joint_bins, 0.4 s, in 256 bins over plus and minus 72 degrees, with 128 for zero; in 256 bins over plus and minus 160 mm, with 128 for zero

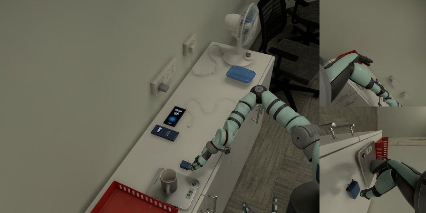R joints 34 95 -34 118 53 -42 16, 546 -401 73, 46 -46 -76, 71 70 0, 37, tips 13 5 105, 13 73 106, 5 36 62. L joints 65 42 -3 117 -116 71 -98, 490 54 414, -21 -98 6, -96 21 19, 81, tips 13 10 103, 18 -89 104, 3 -89 105. Torso joints 166. Camera 909 559 1453, -16 -70 -69, -96 28 -6

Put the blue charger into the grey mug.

125 130 128 127 124 133 128 63 129 137 127 129 121 127 128 129 126 128 128 128 128 128 128 128 255 128 128 128 128 128 128 128 128 128 128
